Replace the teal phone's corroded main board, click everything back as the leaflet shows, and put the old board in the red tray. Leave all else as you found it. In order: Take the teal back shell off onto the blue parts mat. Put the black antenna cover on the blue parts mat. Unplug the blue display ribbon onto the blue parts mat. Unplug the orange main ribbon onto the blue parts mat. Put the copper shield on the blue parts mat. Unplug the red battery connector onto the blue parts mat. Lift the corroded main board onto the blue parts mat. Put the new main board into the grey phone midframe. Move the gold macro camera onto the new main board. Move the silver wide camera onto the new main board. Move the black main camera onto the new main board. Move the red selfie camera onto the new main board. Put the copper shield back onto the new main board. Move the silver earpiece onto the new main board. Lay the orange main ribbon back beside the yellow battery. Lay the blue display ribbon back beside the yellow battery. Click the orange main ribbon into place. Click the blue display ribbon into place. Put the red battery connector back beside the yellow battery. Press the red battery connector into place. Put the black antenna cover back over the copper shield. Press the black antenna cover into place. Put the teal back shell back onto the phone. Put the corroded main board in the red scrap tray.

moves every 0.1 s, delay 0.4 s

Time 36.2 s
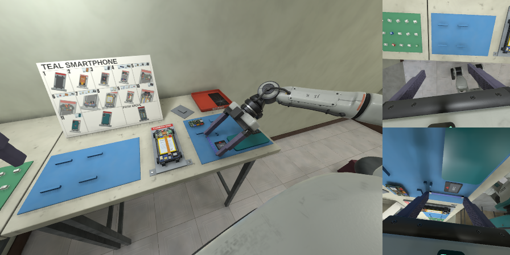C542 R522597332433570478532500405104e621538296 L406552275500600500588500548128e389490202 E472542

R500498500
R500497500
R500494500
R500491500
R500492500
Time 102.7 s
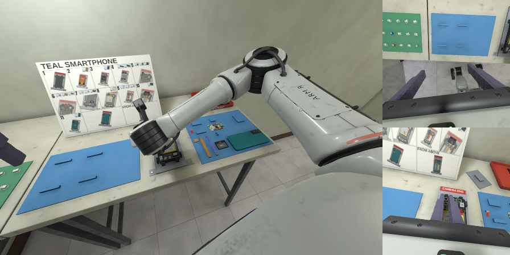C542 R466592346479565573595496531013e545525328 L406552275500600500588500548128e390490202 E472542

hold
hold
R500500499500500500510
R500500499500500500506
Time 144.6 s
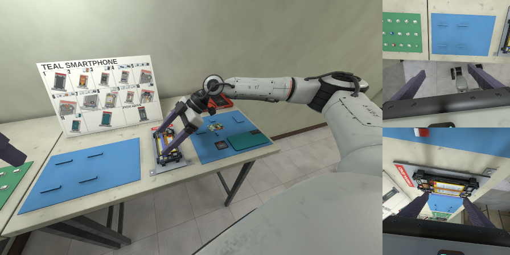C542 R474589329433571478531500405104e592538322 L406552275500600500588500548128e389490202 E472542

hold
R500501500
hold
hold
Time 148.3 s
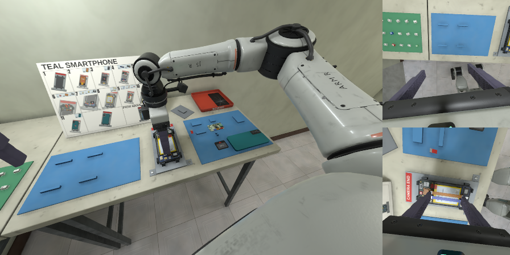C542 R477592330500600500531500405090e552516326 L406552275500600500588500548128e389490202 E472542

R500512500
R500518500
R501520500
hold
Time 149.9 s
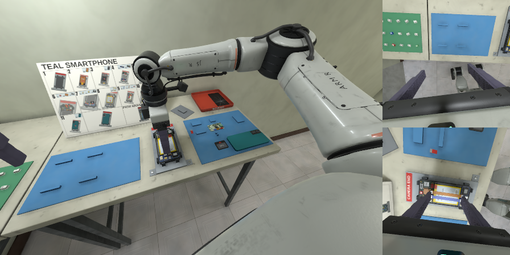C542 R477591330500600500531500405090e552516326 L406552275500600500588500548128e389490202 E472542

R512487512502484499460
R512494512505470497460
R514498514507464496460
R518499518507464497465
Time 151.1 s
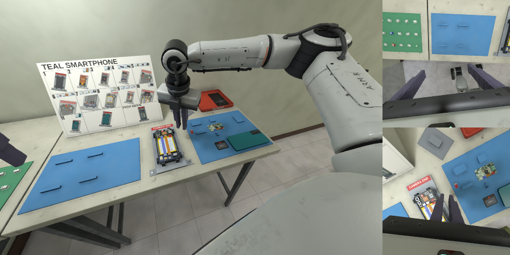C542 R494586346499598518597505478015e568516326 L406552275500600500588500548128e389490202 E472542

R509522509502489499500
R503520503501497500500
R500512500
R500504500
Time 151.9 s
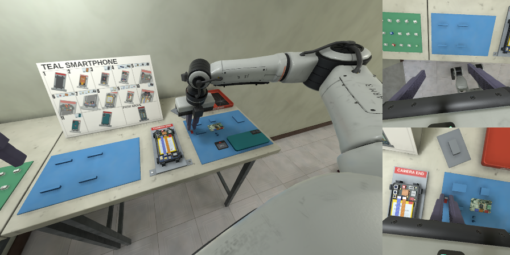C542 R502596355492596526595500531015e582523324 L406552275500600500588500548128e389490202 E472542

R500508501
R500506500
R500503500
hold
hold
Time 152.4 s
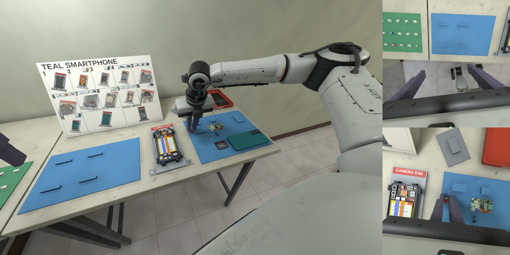C542 R502597355492596526595500530015e581523325 L406552275500600500588500548128e389490202 E472542

R500500500500500500497
hold
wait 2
R500500500500500500497
hold
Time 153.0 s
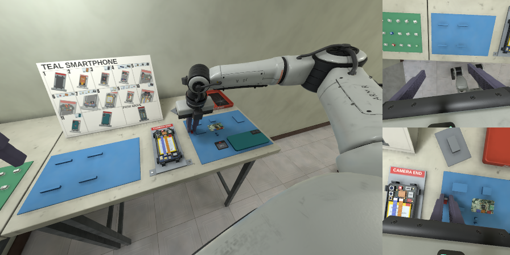C542 R502599355492596526596500529015e581524325 L406552275500600500588500547128e389490202 E472542

hold
hold
hold
hold
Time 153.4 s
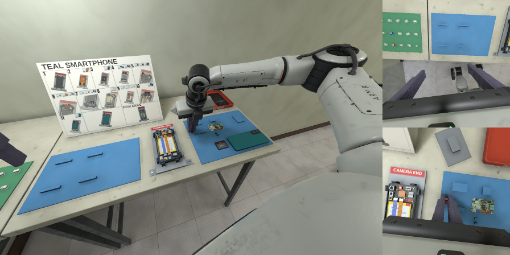C542 R502599355492596526596500529010e581524325 L406552275500600500588500548128e389490202 E472542

R500498500500500500495
R500495500500500500495
R500493500500500500495
R500490500
R498481499
R493474497498500500500
R478476490493500498500
R464485482487499495500
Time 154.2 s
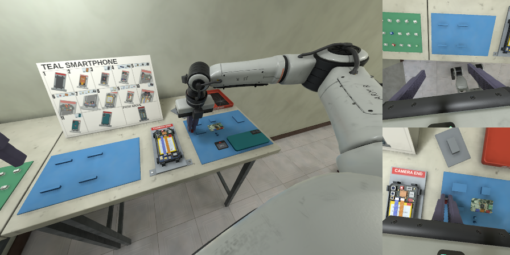C542 R502597355492596526596500529009e581523325 L406552275500600500588500548128e389490202 E472542

R457495477484499494500e443492507
R458504477484499495500
R470511485491499497500
R484515493497500500500
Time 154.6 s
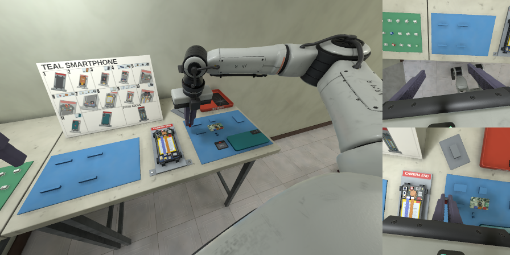C542 R498588353493598521596501529009e576520325 L406552275500600500588500548128e389490202 E472542

R494510497
R499503500
hold
hold
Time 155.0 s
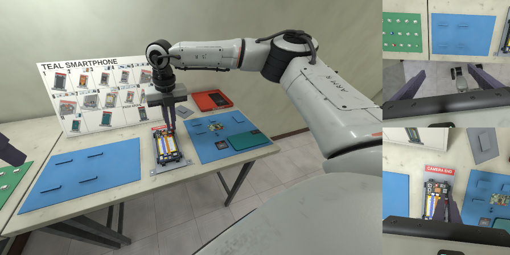C542 R482587345501600501595499531009e554519327 L406552275500600500588500548128e390490202 E472542

hold
R500504500500500500507
R500508501
R500508501
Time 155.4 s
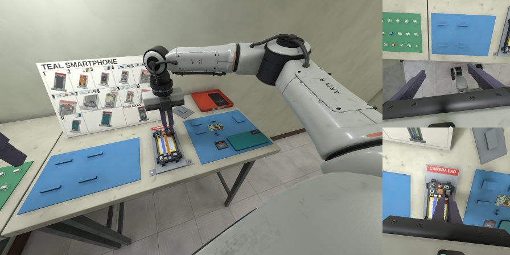C542 R480591344500600500595500531009e553520328 L406552275500600500588500548128e389490202 E472542

R500505500
hold
R500501501501500500500
hold
hold
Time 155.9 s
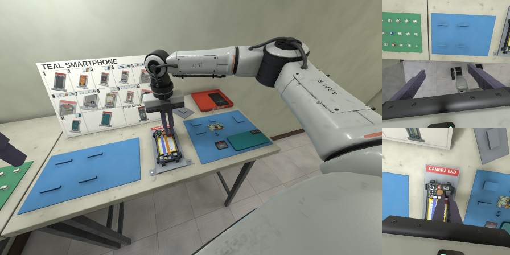C542 R480593344500600500595500531009e553522328 L406552275500600500588500548128e389490202 E472542

hold
hold
R500500500500500500510
R500500500500500500504
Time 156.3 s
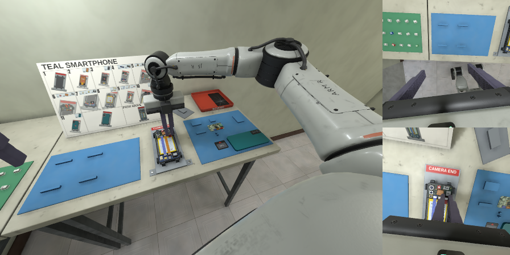C542 R480594344500600500595500531010e553522328 L406552275500600500588500548128e389490202 E472542

R500499500
R500497501
R504496499
R510498496
R511500496
R506502498
R502505499
R500507500
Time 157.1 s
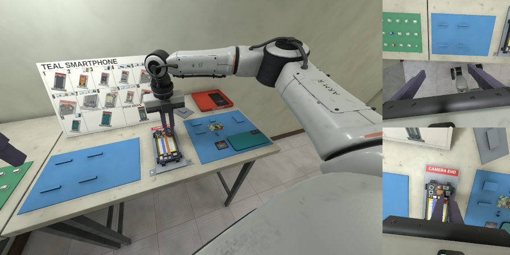C542 R480593344500600500595500531014e554521328 L406552275500600500588500548128e389490202 E472542

R500507500
R500510500
R500511500
hold
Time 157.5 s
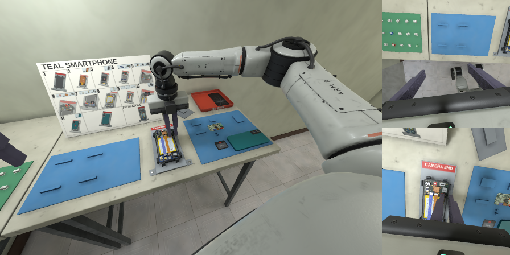C542 R483594343500600500595500531014e557522328 L406552275500600500588500548128e389490202 E472542

R500508500
R500503500
R500500500
R500497500
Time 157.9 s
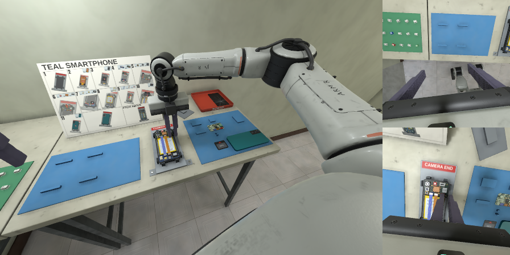C542 R483594343499600501595501531013e557522329 L406552275500600500588500547128e389491202 E472542

R500494500
R500492500
R500493500
hold
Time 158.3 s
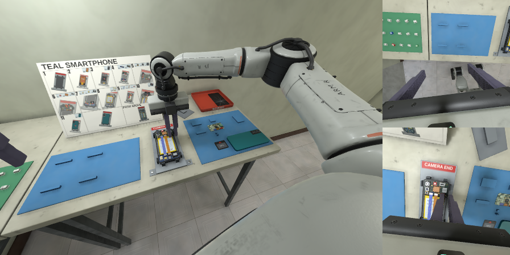C542 R483594343500600500595500531014e557522328 L406552275500600500588500548128e389490202 E472542

hold
hold
R508491498500500500534
R517484497500504500500
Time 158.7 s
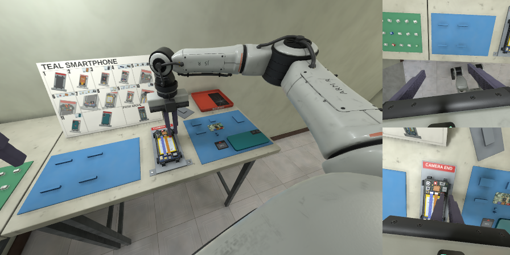C542 R483591343500600500595500531014e557521328 L406552275500600500588500548128e389490202 E472542

R522487497500517500500e521491497
R525495496500531500500e524492496
R532498494500537500500e531495495
R539499493499538500500e537498493
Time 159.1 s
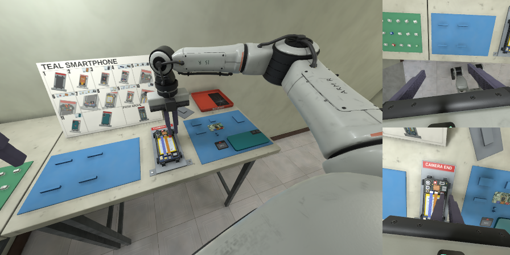C542 R485590342500600500595500531014e559520328 L406552275500600500588500548128e390490202 E472542

R542500493499538500500
R542501493499538499500
R542500492499538499500
R541500492500538500500
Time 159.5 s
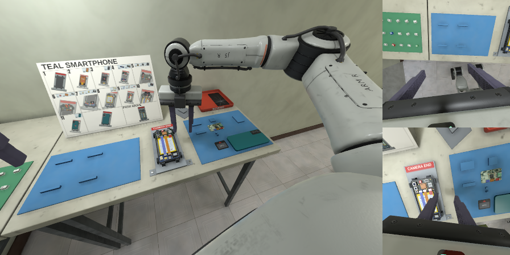C542 R496586340500600501600500491048e570517326 L406552275500600500588500547128e390490202 E472542

R538501493500538500500
R534503495499536499500e528504484
R528512495499527499500e523506486
R522521496500516499500e518512490
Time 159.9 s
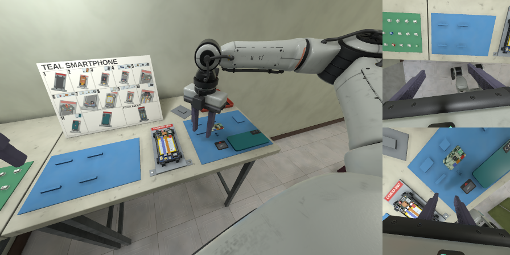C542 R515586337500600500578500438048e588518321 L406552275500600500588500547128e389491202 E472542

R513524498500507499500
R505521499
R501512500
hold
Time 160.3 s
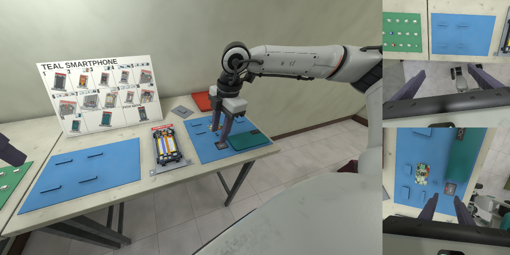C542 R530588334500600500537500407048e602521313 L406552275500600500588500548128e389491202 E472542

hold
hold
R499504500
R499508500
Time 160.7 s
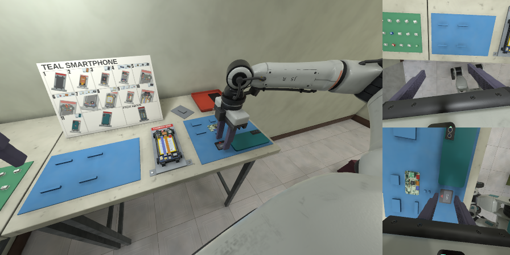C542 R533597333500600500531500405048e605525312 L406552275500600500588500547128e389490202 E472542

R500509500
R500507500
hold
hold
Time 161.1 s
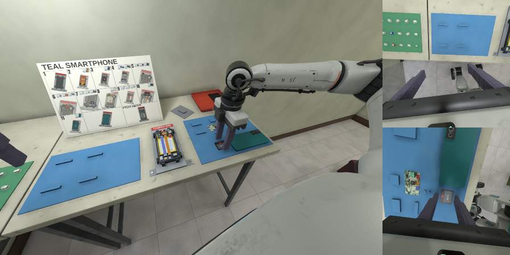C542 R533598334500600500531500405048e605525312 L406552275500600500588500548128e389491202 E472542

hold
R500501500500501501490
hold
R500501500500500500500
hold
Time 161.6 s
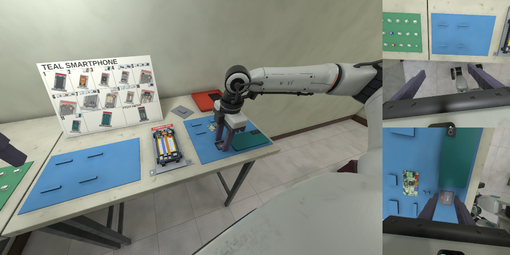C542 R533600334500600500531500405048e605526313 L406552275500600500588500548128e389491202 E472542

hold
hold
R500500500
R500498500
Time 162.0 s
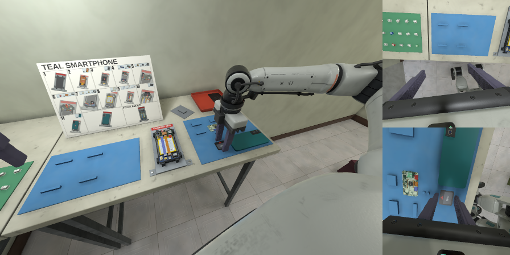C542 R533600334500600500531500405040e605526312 L406552275500600500588500548128e389491202 E472542

R499495501
R499492501
R499486500
R498477500
R490473502
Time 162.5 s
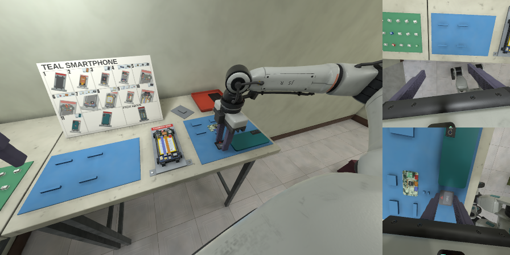C542 R533600333500600500531500405040e605526312 L406552275500600500588500548128e389491202 E472542

R477476505
R466485507e468481516
R461494509
R459498509
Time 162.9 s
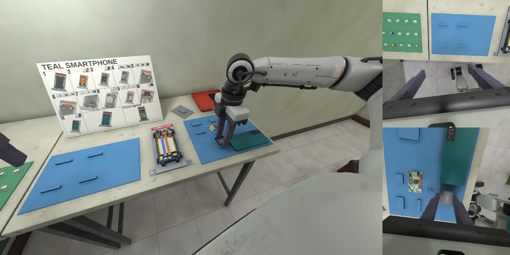C542 R532592334500600500531500405040e605525312 L406552275500600500588500548128e389491202 E472542

R458500509
R458500509
R458501509
R458500509
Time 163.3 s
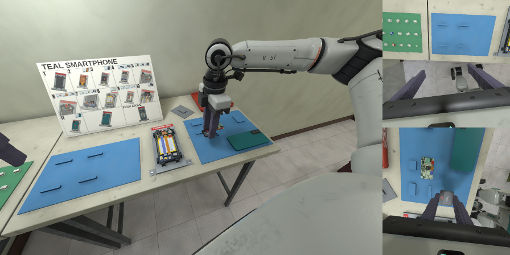C542 R517586337501600500531500405040e592517319 L406552275500600500588500548128e389490202 E472542

R458500509
R459501509
R459503510e459501501
R466507508e466501499
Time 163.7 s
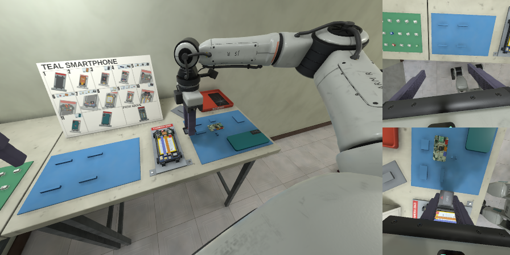C542 R498586341501600500531499405040e573515325 L406552275500600500588500548128e389490202 E472542

R478512505
R489512503
R496507502
hold
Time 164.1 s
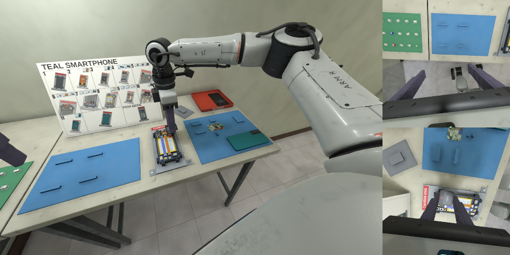C542 R480587345501600499531499405040e554515326 L406552275500600500588500548128e389490202 E472542

hold
R500503500500501501500
R500507500500502501500
R500507500
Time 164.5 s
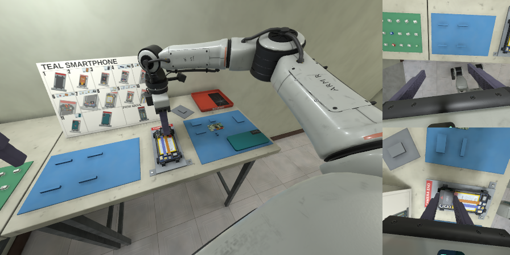C542 R476591346500600500531500405040e548517326 L406552275500600500588500547128e389490202 E472542

R500505500
hold
R500501500
hold
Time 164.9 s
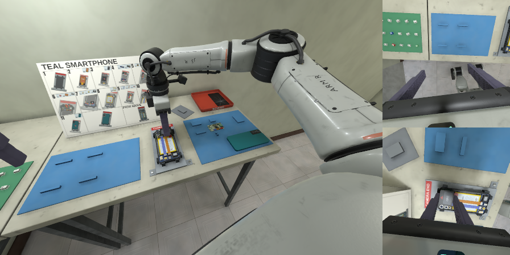C542 R476593346499600500529500404040e548518327 L406552275500600500588500548128e389490202 E472542

hold
R500500500500500500506
hold
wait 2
R500498500
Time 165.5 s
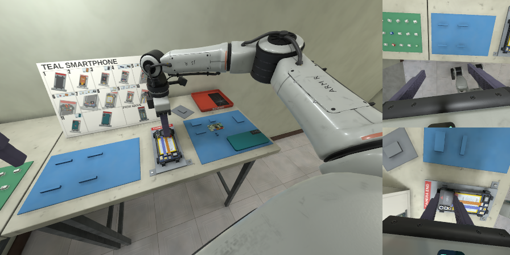C542 R476594346499600500529500404040e548518327 L406552275500600500588500548128e389490202 E472542

R500496500
R502496493
R506498480
R507501479
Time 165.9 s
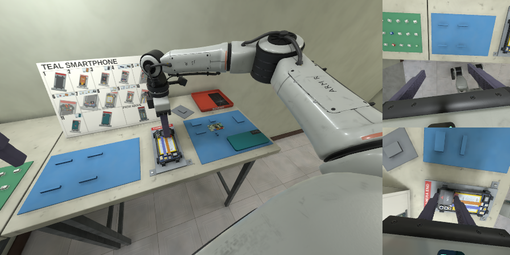C542 R476594346499600500529500404046e548518327 L406552275500600500588500548128e389490202 E472542

R504503489
R501504498
R500506500
R499508500
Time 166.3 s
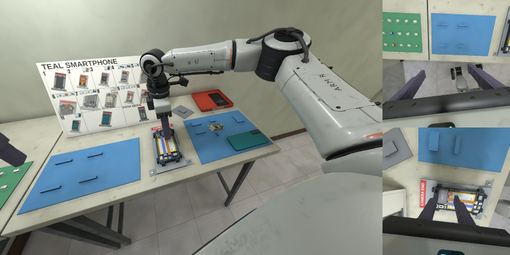C542 R477592342499600500529500404046e551517327 L406552275500600500588500548128e389490202 E472542

R500511500
R500512500499500499500
hold
R500508500
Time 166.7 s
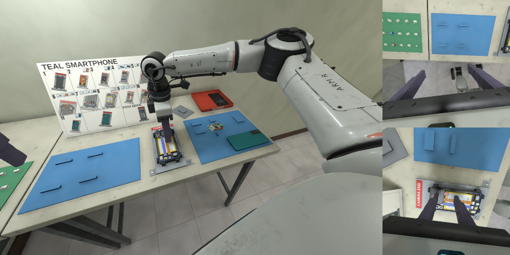C542 R478594340499600501529501404046e552517327 L406552275500600500588500548128e389491202 E472542

R500503500
R500499500
R499497500
R499494500
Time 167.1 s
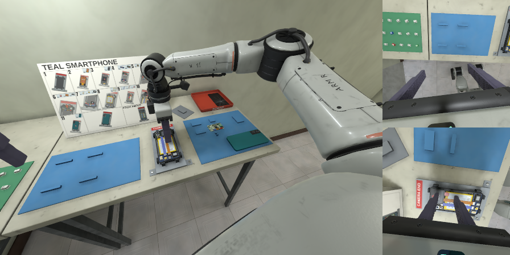C542 R478594340499600502529502404046e552518327 L406552275500600500588500548128e389491203 E472542

R500492499
R500493500
R500497500
hold
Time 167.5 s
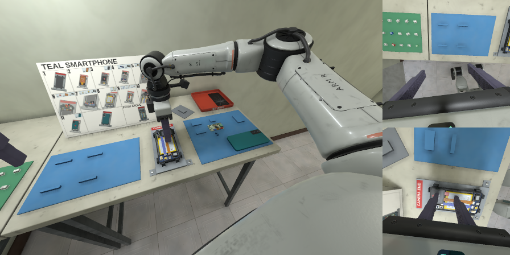C542 R478593340500600500529500404046e551517327 L406552275500600500588500548128e389490202 E472542

hold
hold
R511492500500500500540
R525484501500500500540
R541487501500500500540
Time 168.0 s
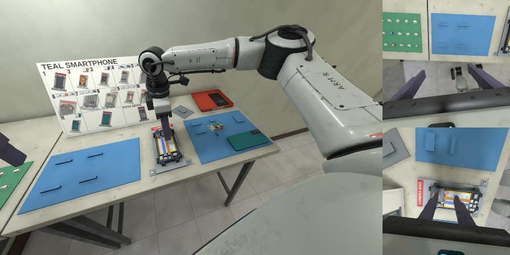C542 R478591340500600500529500404046e551516327 L406552275500600500588500548128e389490202 E472542

R554495501500500500540e552497495
R560500501500500500529e557501491
R561500500e556507488
R561500500e555510484
